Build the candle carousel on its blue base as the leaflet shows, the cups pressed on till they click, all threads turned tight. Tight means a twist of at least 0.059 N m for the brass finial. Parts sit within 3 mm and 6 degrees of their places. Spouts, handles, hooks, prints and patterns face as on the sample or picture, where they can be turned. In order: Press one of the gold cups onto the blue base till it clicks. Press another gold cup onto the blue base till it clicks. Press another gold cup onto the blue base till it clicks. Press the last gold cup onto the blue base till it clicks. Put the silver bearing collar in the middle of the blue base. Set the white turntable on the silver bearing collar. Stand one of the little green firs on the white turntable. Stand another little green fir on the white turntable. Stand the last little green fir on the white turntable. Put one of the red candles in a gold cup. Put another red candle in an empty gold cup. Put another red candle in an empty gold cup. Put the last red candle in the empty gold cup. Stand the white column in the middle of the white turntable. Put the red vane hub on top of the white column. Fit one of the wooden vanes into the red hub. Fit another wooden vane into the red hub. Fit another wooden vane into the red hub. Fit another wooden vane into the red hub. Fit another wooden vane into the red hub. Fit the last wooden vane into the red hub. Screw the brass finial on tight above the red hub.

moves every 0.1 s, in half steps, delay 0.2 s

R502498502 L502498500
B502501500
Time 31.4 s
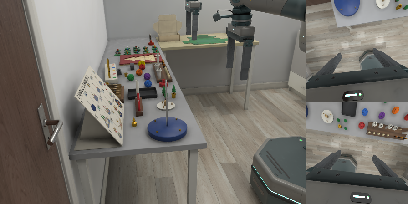C525 R548566591500600500492500600128e600510659 L575580481500600500492500600128e631523418

B507503502
B515506504
B523509505
R498502496 B530512506
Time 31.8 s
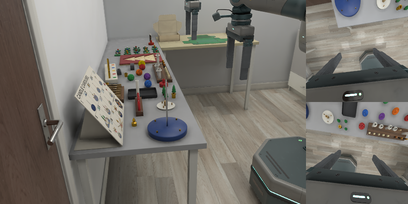C525 R546566590500600500491500600128e598510658 L574579480500600500491500600128e630523417

B535515508
L502498500 B541517510
B545519511
B549520511
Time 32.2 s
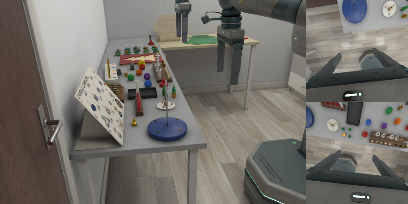C525 R532567580500600500489500599128e584510649 L561580470500600500489500599128e621523410

B551522512
B554523513
B554523513
B554522512
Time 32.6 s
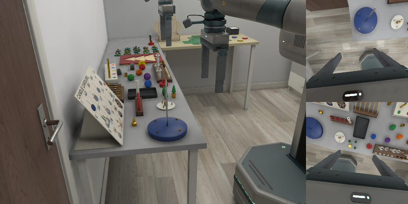C525 R510567562500600500486500599128e561510634 L544580453500600500486500599128e606523396

B552522512
B550521512
B547519511
B543517510
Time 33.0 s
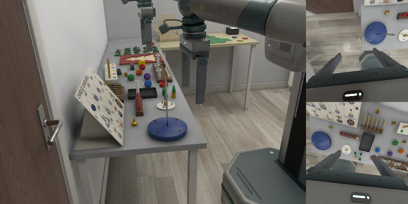C525 R488567542500600500482500598128e536510616 L525580435500600500482500598128e590523380

B537516508
B531513507
B525510506
B518507505
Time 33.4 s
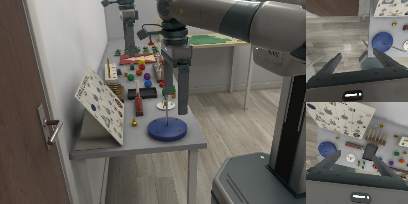C525 R471567526500600500479500598128e516510601 L512580420500600500479500598128e577523366

B510505502
hold
hold
hold
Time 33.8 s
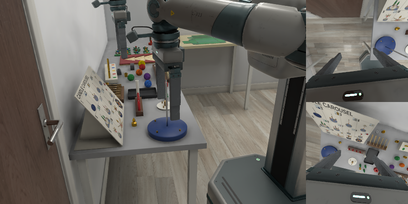C525 R465567520500600500478500598128e507510594 L507580415500600500478500598128e572523360

hold
hold
hold
hold
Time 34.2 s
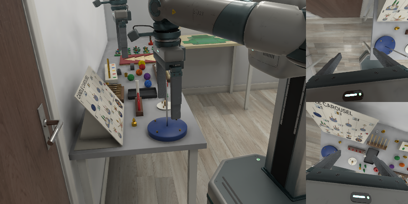C525 R466566521500600500478500598128e508510594 L507580415500600500478500598128e572523361

hold
R493498522500502500460 L519492489
R480500547500506500460 L539484476
R464504578500510500460 L566476459
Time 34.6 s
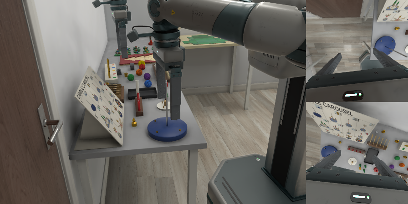C525 R466566521500600500478500598128e507510594 L507580415500600500478500598128e572523360

R455508598500512500460 L587470446
R449522611500514500460 L601474437
R448536615500516500484 L609480431
R449554611500516502500 L611488428
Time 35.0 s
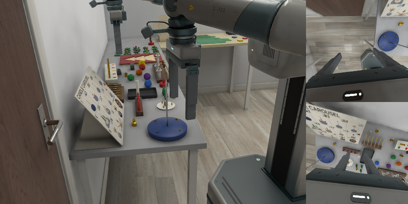C525 R459568534501600500484500599046e509512600 L518576408500600500478500598128e581522355

R451568605500516502500e512534543 L613490428
R455578600500516502500 L613492428
R455580598500516502500 L611490428
R455582600502516500500 L607488431
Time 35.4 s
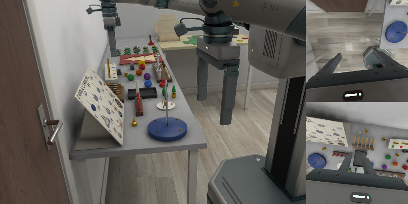C525 R450577552500600500493500600039e512518610 L537574395499600500478500598128e601524346

R455582598502514502500 L599486437
R455584596500514502500 L582488448
R457586596500516502500 L562490461
R457588596500516502500 L537494478
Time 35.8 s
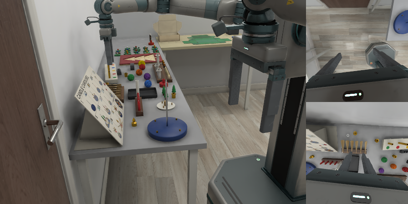C525 R443591569501600500502500600039e514525615 L554572383499600500478500598128e622528341

R457590592500516502500 L518496491
R458590588502514502500
R460588584502514502500
R468578572502512502500
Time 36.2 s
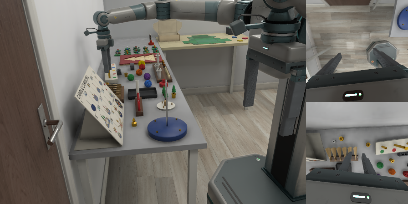C525 R435607585500600499511501599039e514533617 L560571379500600500478500598128e632529340

R477564557500510502500
R486548535500506502500
R493534518
R496520506
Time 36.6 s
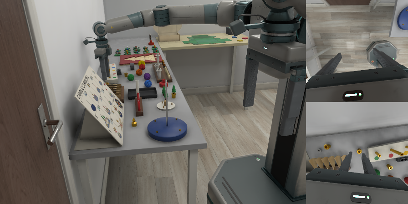C525 R429620597500600500518500598039e512540615 L560571379500600500478500598128e631529340

hold
hold
hold
hold
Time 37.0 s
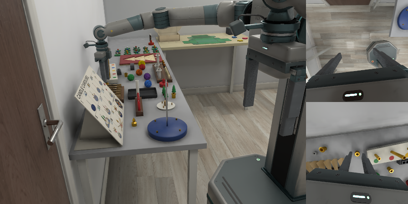C525 R429624598500600500519500598039e512543613 L560571379500600500478500598128e631529340

hold
R504496502 L502498502
R504494502 L504496502
hold
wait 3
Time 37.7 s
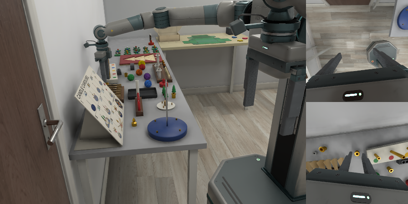C525 R429624598500600500519500598039e512543614 L560571379500600500478500598128e631529340

R504514500500502500500
R504530502
R504536502
R502532502
R502520500500500500500
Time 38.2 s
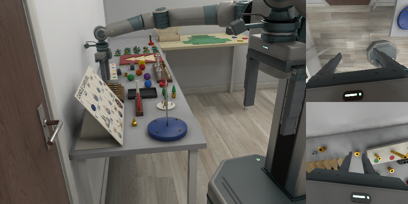C525 R429626598500600500519500598039e512544613 L560571379500600500478500598128e632529340

hold
hold
R502498502500500500461
hold
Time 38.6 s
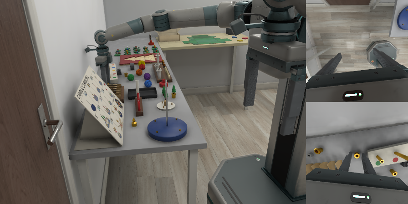C525 R429630598500600500520500598039e512546613 L560571379500600500478500598128e632529340

hold
hold
R502498500
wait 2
R504476492
R503452482
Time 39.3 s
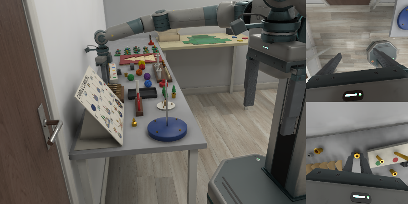C525 R429630598500600500520500598023e512546612 L560571379500600500478500598128e632529340

R506422462
R509408439
R520404419e494446492 Le496498500
R529412404
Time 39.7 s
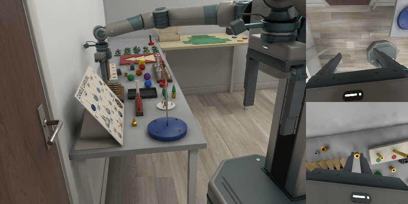C525 R429622594500600500520500598023e512543613 L560571379500600500478500598128e632529340

R547434396
R563456391
R573476388
R579486388
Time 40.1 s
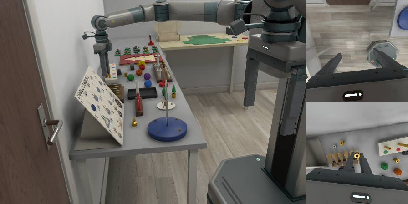C525 R434608578500600501520499598023e512534613 L560571379500600500478500598128e632529340

R580492386
R580494386e491490480
R580494386
R580494386
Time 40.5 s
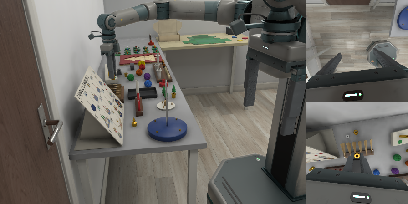C525 R447606559499600501520499598023e512532614 L560571379500600500478500598128e632529340

R580494386
R580494386
R581494388
R581496388e477490437
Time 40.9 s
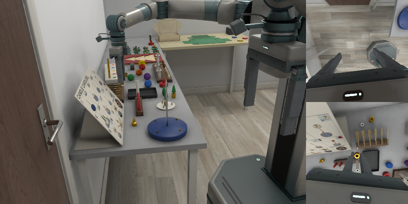C525 R460605539500600501520499598023e510530609 L560571379500600500478500598128e632529340

R581500388
R579506388
R577514388
R575522388
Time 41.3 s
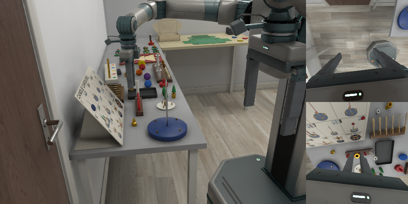C525 R474605519500600501520500598023e506529599 L560571379500600500478500598128e632529340

R573532388
R571540390
R567544395
R561544403
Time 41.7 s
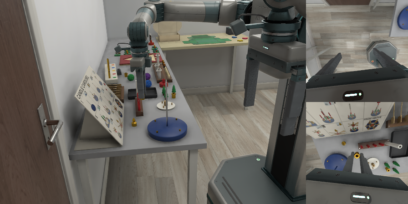C525 R486609500500600501520499598023e502531584 L560571379500600500478500598128e631529340

R546538424e494524422
R535532446e497516442
R520522469e498510466
R511516487e499512482 Le500496500
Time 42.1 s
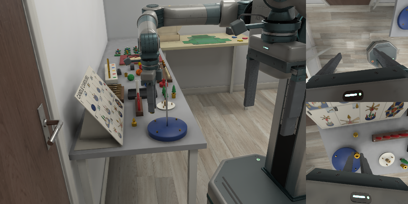C525 R495617484500600501520499598023e500536568 L560571379500600500478500598128e631529340

R504510496
R502508500
hold
hold
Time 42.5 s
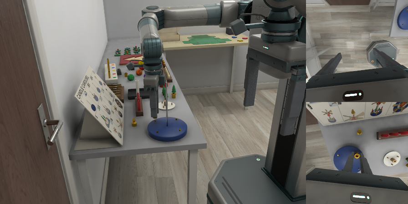C525 R497620481500600500520500598023e500537564 L560571379500600500478500598128e632529340

R500500502
hold
hold
R502498502
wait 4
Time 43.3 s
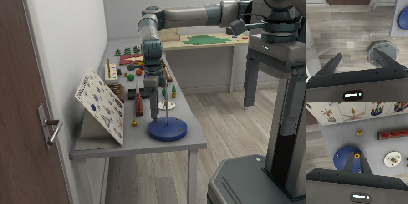C525 R497621480500600500520500598023e500538564 L560571379500600500478500598128e632528340

hold
R500498504
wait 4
R502502500500498500500
R502504500
R502508500
R502510502
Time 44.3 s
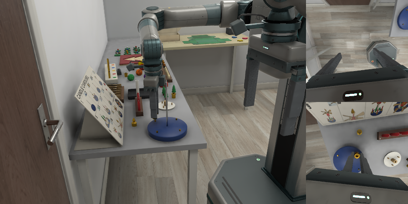C525 R497621481500600500519500598023e500538564 L560571379500600500478500598128e632528340

R502510502
R502510502
hold
hold
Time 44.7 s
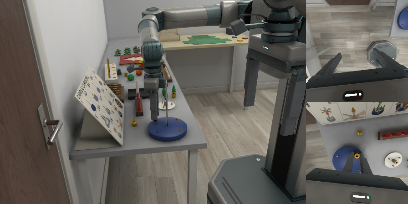C525 R497623480500600500519500598023e500539564 L560571379500600500478500598128e632528340

R500500502
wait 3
R502508502
R502520502
R502530502
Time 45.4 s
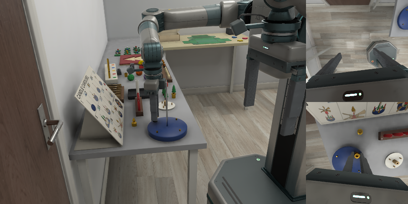C525 R497624480500600500519500598023e500540564 L560571379500600500478500598128e632528340

R500536502
R500538502
hold
hold
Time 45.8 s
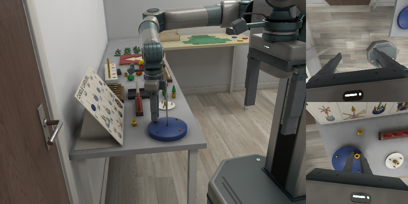C525 R497624480500600500519500598023e500540564 L561571379500600500478500598128e632528340

hold
hold
R502510502
R502496502
R502494502
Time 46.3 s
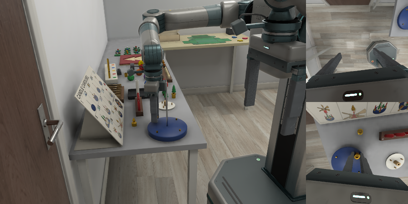C525 R497626480500600500518500598023e500541563 L561571379500600500478500598128e631528340

hold
hold
hold
hold
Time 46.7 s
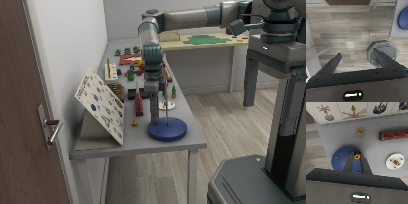C525 R497626480500600500518500598023e500541564 L560571379500600500478500598128e631529340

hold
R502494500500500500512
hold
R502496502
hold
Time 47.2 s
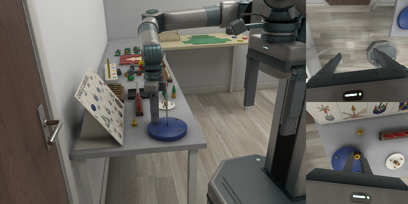C525 R497625480500600500518500598035e500541564 L560571379500600500478500598128e632528340

hold
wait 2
R502480502
R500458506
R497434526
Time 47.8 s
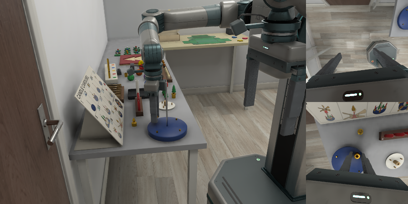C525 R497625480500600500518500598035e500541564 L560571379500600500478500598128e632528340

R494420550
R490414581
R485414601500500500503
R478426615
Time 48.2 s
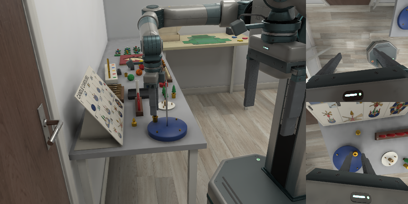C525 R497616484500600500518500598035e500535568 L560571379500600500478500598128e632528340

R472440626e524462619
R467460632
R463474636
R461488636
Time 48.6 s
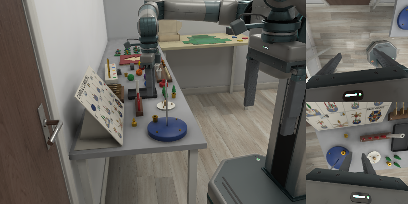C525 R493603502500600500518500598038e502528586 L560571379500600500478500598128e632528340

R461496638
R459500638
R459500638e549504598
R459500638500502500500e553502593
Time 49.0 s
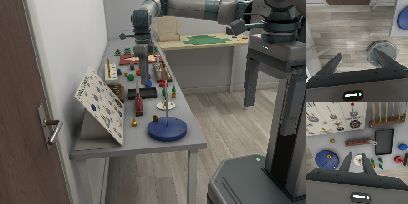C525 R486600525500600500518500598038e509527607 L560571379500600500478500598128e632529340

R459498638
R459500638
R457500636
R457500636
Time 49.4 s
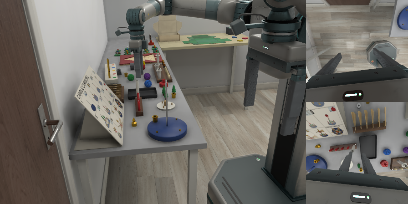C525 R479600548500600499519501598038e519528624 L560571379500600500478500598128e632529340

R457500636
R459502638e545504550
R459506638
R461512636
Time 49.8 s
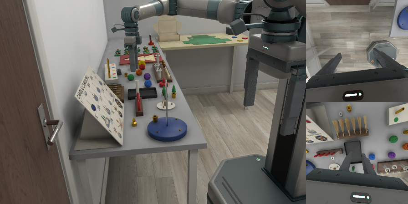C525 R472600571500600499519501598038e528530636 L560571379500600500478500598128e632529340

R461520634
R461530632
R461538632
R462548628
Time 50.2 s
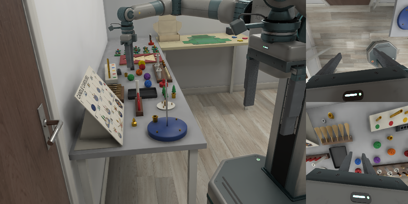C525 R465603595501600499519501598038e535531643 L560571379500600500478500598128e632528340

R464554628e506518504
R466558624e498518498
R468560620e492520492
R471554604
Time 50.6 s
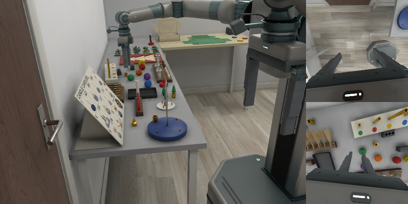C525 R458610617501600499519501598038e538535646 L560571379500600500478500598128e632528340

R478548583
R485538553
R491532528
R497520510
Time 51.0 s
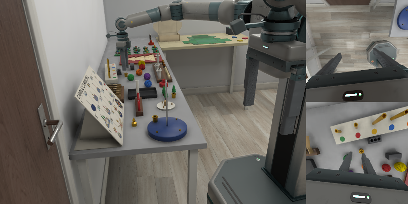C525 R453620636501600499519501598038e536538645 L560571380500600500478500598128e632528340

hold
hold
hold
hold
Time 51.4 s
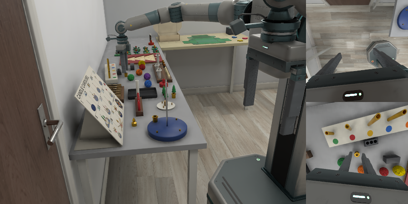C525 R452625639500600500519500598038e535540644 L560571379500600500478500598128e632528340

hold
R502496498
R502496496
hold
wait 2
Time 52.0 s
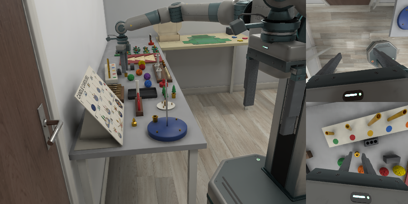C525 R452625639500600500519500598038e535540644 L560571379500600500478500598128e632528340

R504512500
R506524500
R508530500
R506528500
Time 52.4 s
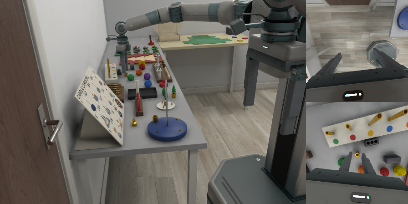C525 R452626639500600500519500598038e535540644 L560571379500600500478500598128e632528340

hold
hold
R502500500
R502500500502500500462
